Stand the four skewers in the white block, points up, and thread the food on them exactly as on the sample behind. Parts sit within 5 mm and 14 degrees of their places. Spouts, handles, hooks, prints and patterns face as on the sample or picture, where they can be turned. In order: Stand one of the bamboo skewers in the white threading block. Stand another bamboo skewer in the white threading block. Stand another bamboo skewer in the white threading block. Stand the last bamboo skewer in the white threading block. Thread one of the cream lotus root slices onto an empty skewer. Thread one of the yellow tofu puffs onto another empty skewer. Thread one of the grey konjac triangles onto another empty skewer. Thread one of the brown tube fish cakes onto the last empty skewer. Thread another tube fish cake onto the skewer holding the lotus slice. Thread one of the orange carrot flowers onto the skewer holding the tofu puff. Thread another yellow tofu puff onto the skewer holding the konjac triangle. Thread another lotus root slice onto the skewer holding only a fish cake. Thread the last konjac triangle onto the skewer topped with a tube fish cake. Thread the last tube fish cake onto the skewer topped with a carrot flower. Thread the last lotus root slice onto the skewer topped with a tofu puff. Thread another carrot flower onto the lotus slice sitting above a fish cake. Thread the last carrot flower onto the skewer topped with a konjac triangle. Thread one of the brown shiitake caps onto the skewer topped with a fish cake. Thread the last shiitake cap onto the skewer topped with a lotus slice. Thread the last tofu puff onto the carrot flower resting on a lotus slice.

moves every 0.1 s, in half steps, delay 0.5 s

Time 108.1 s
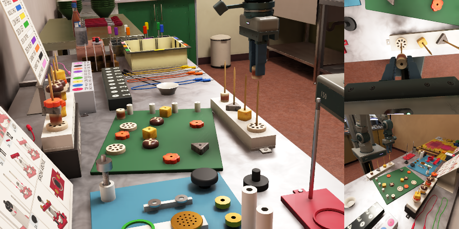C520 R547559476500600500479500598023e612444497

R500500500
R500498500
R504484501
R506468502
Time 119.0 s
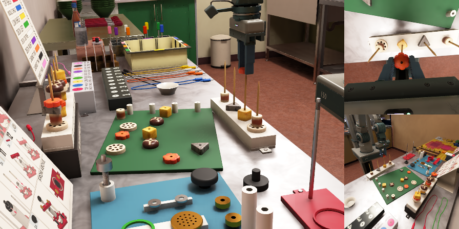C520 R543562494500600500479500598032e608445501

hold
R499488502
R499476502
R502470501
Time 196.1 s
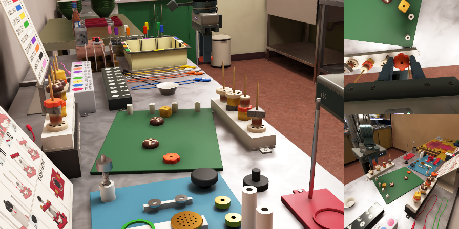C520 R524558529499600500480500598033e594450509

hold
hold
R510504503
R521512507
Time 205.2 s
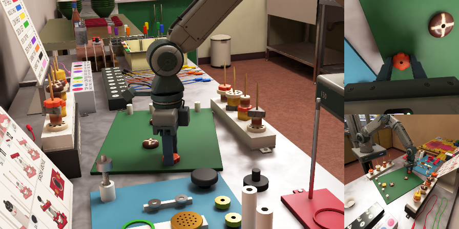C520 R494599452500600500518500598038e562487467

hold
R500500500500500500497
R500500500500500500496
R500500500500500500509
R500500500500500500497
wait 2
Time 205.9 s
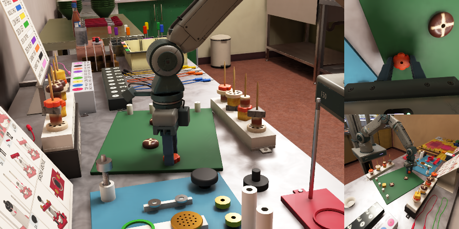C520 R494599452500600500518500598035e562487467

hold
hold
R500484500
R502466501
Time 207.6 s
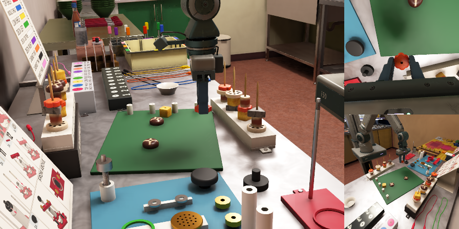C520 R517570464500600500496500600031e588457480

R537488521
R516498508
hold
R500500500
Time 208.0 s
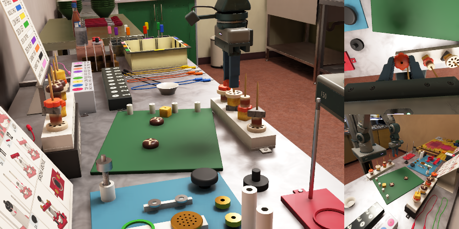C520 R536558472499600500480500598031e605447491

hold
R502500501
R513504503
R526510506
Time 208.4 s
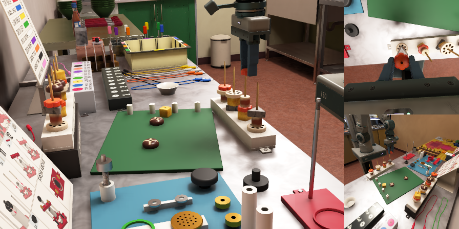C520 R541557475500600500480500598031e609445494

R527516504
R519520502
R509522502
R503520500
R500518500
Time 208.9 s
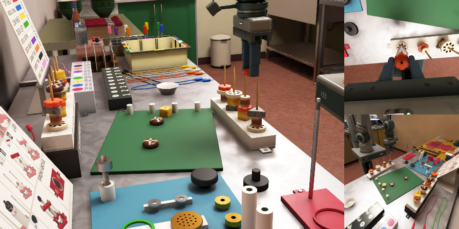C520 R545558476500600500480500598031e611445495

R500518500500498500512
R500516500
hold
hold
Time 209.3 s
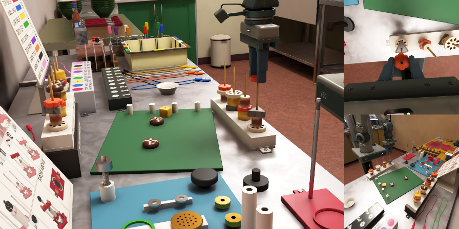C520 R546562476500600500480500598031e610445494

R499496502
R499486502
R500476500
R502470501
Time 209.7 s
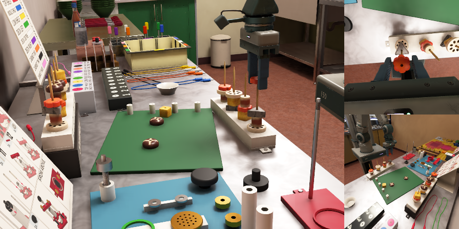C520 R546565476500600500479500598043e608446493

R500472500
R500482500
hold
hold
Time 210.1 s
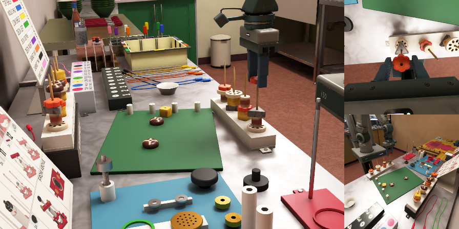C520 R546561476500600500479500598043e610445494

hold
R500500500500500500470
hold
hold
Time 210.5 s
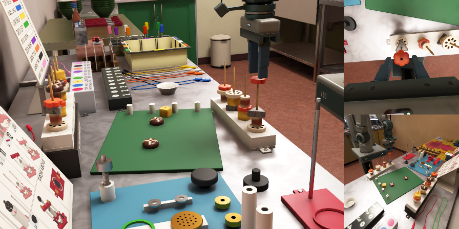C520 R546558476500600500479500598043e612444496

hold
R500504500
R500512500
R500518500
R500520500
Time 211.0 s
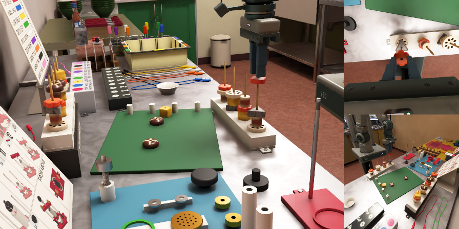C520 R546558476500600500479500598013e612444496

R502524501
R502536501
R502542501
R502544501
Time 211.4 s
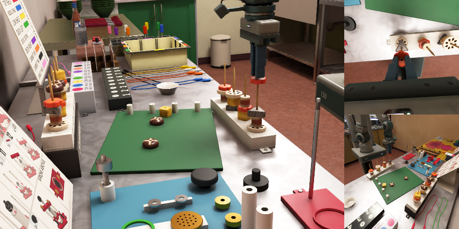C520 R546560476500600500479500598013e611445495

R502544501
R502544501
R502542501
R502542501
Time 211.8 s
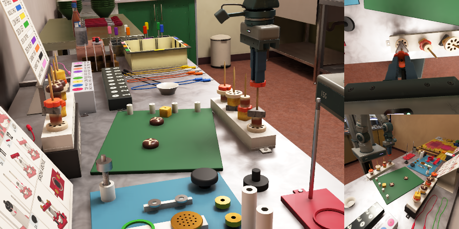C520 R546563476499600500479500598013e608445493

R502538501
R502532501
R502526501
R502524501
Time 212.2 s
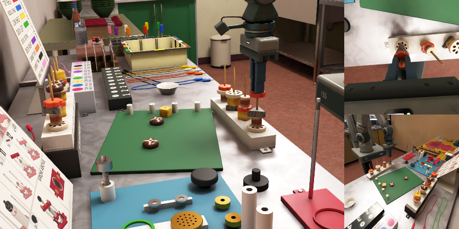C520 R546570476499600500479500598013e604447491

R502524501
R502524501
R502520501
R502516501
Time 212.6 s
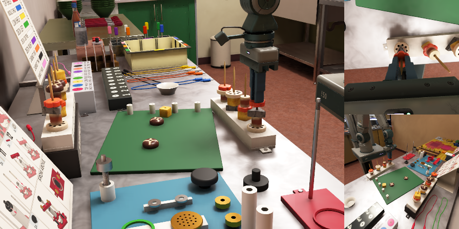C520 R546575476499600500479500598013e601449489

hold
hold
R502502501
R497492500501502498539
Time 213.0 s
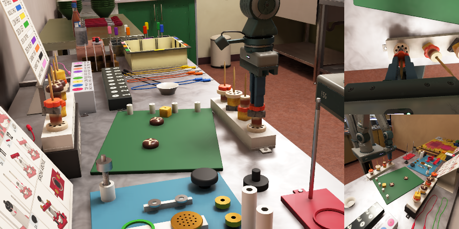C520 R546577476499600500479500598013e600449489

R478486495
R457488493500500500500e485510487
R436500502e463520485
R420508515e446526490
R414516535e437530498
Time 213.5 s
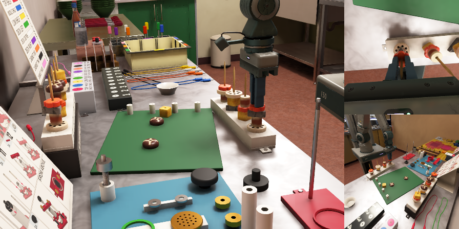C520 R546576476500600500479500598013e600449489

R415522549499502502500e434534505
R416524555
R416524558500502500500
R416524558500502500500
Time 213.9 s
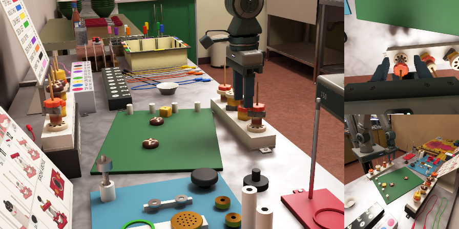C520 R531576478500600500479500598052e593453486

R416524558
R416524558499502502500
R416524558
R420524556502502501500
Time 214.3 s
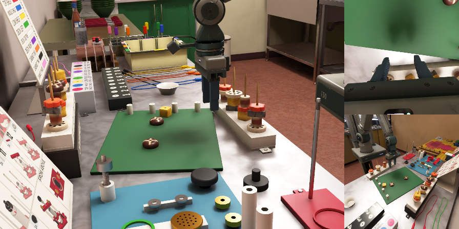C520 R515581488501600500481500598052e578461489

R427522551502502501500
R444516539
R464510525
R483504512
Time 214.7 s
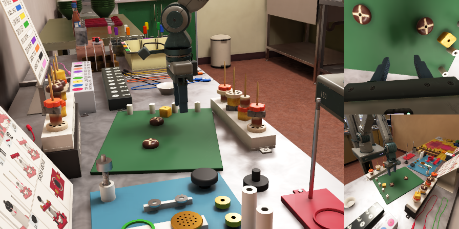C520 R497586501501600499482501598052e565472494

hold
hold
hold
R501510498500500500497
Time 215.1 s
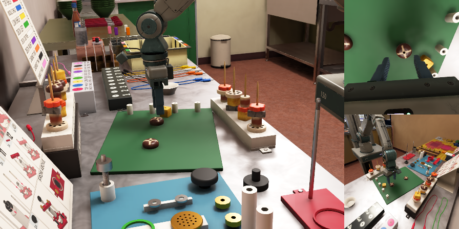C520 R484590510500600500483500598052e556481499

R501522498500502500496
R501532498
R500536500500500500497
R500530500
R500524500
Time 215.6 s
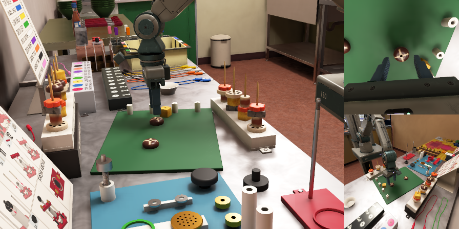C520 R484590510500600500483500598051e556482499

R500512500
hold
hold
R500500500500500500497
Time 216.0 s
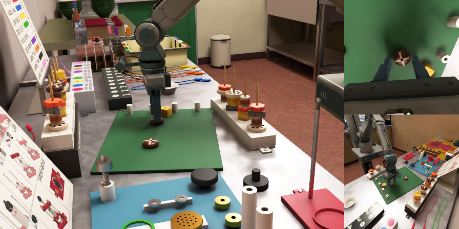C520 R484597510500600500483500599045e553486499

R500500500500500500496
hold
R502500501500500500497
hold
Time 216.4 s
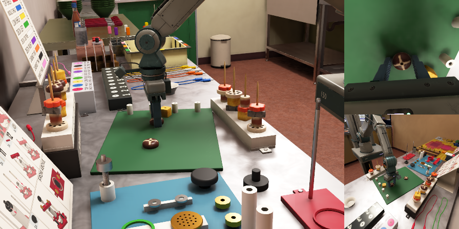C520 R484599510500600500483500599045e553486499

R500500500
hold
hold
R500482500
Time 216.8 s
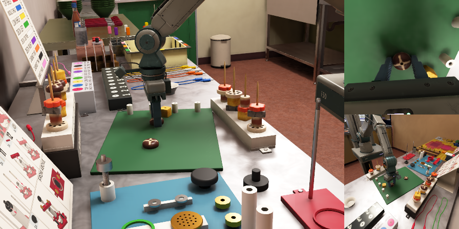C520 R484599510500600500483500599039e553486499

R503464500
R511442496500498500500
R525430492500496500500
R550428484500490500500
R573434477500484500500
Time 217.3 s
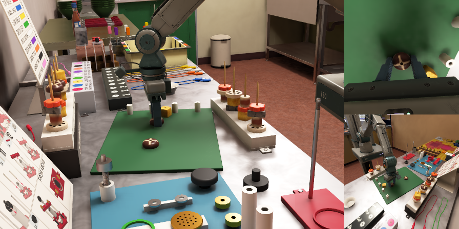C520 R484597510500600500483500599039e553486499

R584440471500480500500
R588446472500480500500e579432490
R588448472498478499500e580438491
R588446472500478497500e584442499
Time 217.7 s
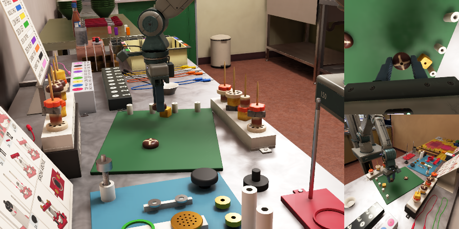C520 R490584508500600500480500598039e561475499

R588446472501480498500
R589448470501480498500
R588452472500484500500
R581460474498488499500
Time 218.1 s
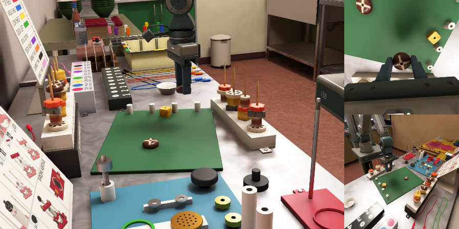C520 R508572502499600500465500594039e578459497

R563474480500492497500
R543488486
R521496494
hold
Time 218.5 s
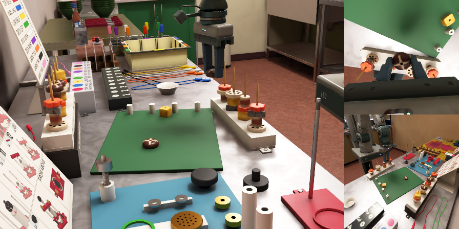C520 R530559495499600500451500587039e598449498

R500500500
hold
R503502500
R513506506
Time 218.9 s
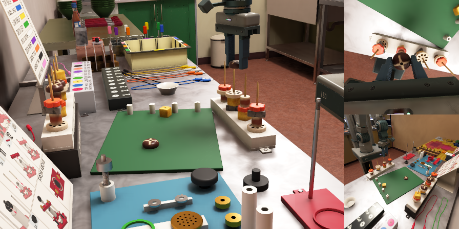C520 R538557492500600500449500586039e608445500

R524510512
R524514512
R518520510
R509522505
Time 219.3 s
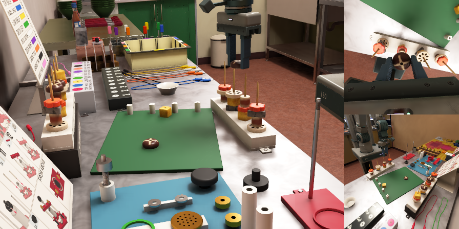C520 R538557492500600500449500586039e608445500

R504520501
R500520500
R500518500500500500508
R500512500
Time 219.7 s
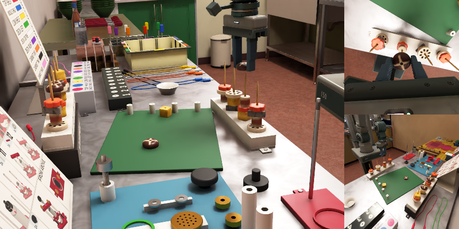C520 R543561495500600500449500586039e609445501

R500502500
R500484500
R498470499
R500464500
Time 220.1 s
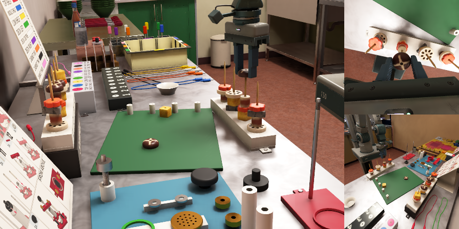C520 R543565495500600500449500586047e607445500

R500468500
R500480500
hold
hold
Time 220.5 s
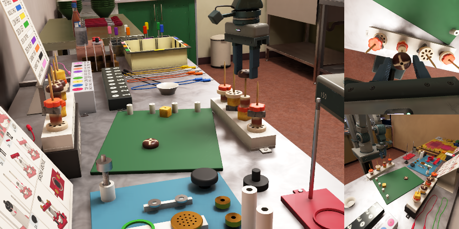C520 R543562495500600500449500586047e609445501

hold
R500500500500500500466
hold
hold
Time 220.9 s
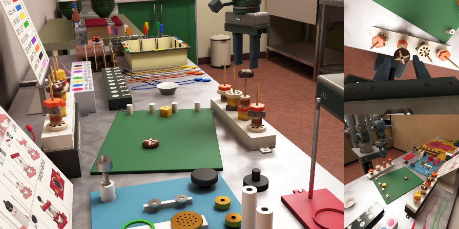C520 R543557495500600500449500586047e612444502

hold
R499504502
R499512502
R500518500
R500518500
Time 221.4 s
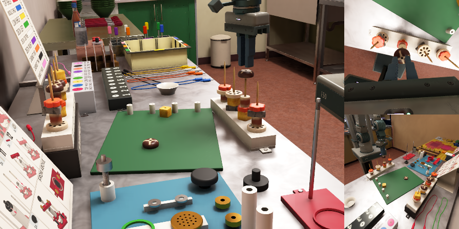C520 R543557495500600500449500586013e612444502

R500520500
R497526500
R497532500
R500534500
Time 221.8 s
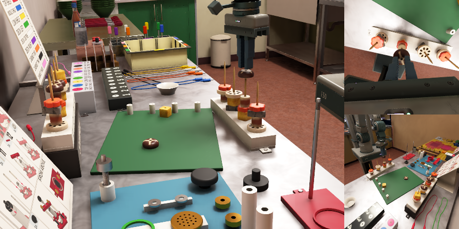C520 R543560495500600500449500586013e610444501

R500534500
R500532500
R499528502
R499522502
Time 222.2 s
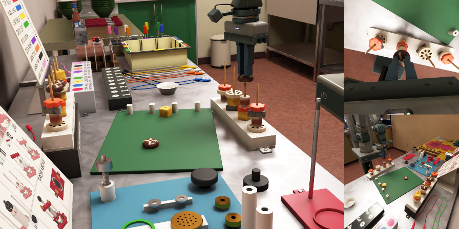C520 R542564495500600500449500586013e606446500

R500516500
R500512500
R500512500
R500512500
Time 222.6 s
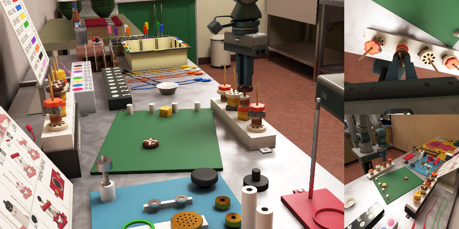C520 R542571495500600500449500586013e602447499

R500510500
hold
hold
R500506500
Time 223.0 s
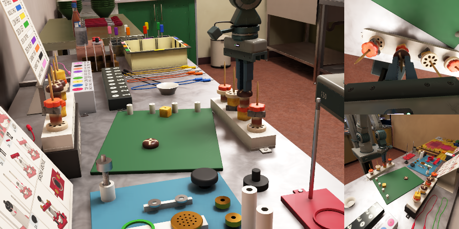C520 R542573495500600500449500586013e600448498

hold
R500500500
R498488499
R486482491500500500539
R467486480
R442500470500498500500
R418512464500492500500
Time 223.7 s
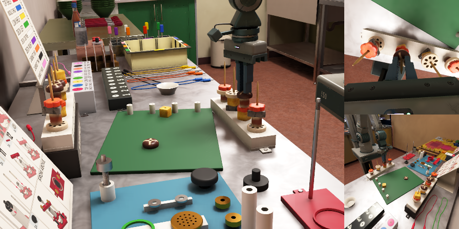C520 R542574495500600500449500586013e599448498

R408522463500484500500
R406530466500480500500
R403534470499478502500
R403536470499476502500e425558477
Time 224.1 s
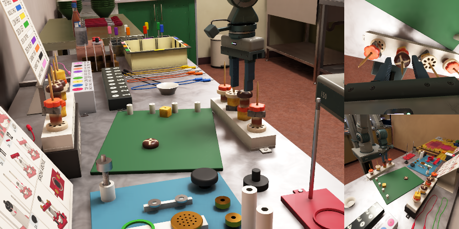C520 R537571492500600500449500586052e596450497

R403536470499476502500
R405534468499476502500
R406534472499478502500
R411532473500482500500
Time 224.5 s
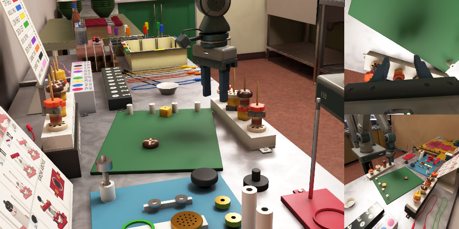C520 R515577483501600500437500578052e579460492

R425528475500488500500
R447520482500494503500
R469510493
R487502497
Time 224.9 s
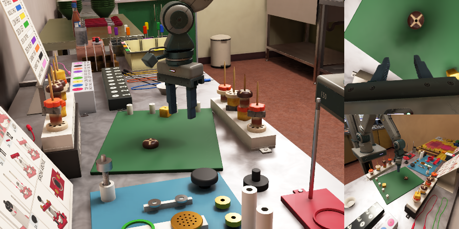C520 R496584478501600500425501567052e564474489

hold
hold
hold
R500510500500500500497
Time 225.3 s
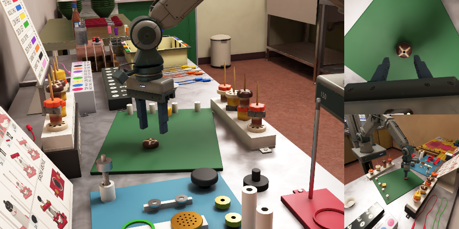C520 R482590473500600500421500561052e556485487

R500520500500498500496
R500530500
R500536500500498500497
R502534501
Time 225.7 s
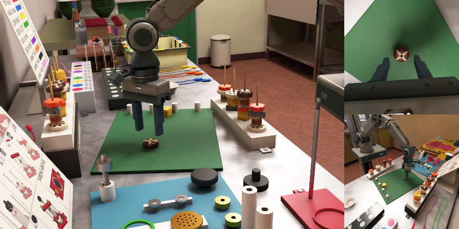C520 R481590473500600500421500561052e555486487

R500522500
R500510500
R500504500
hold
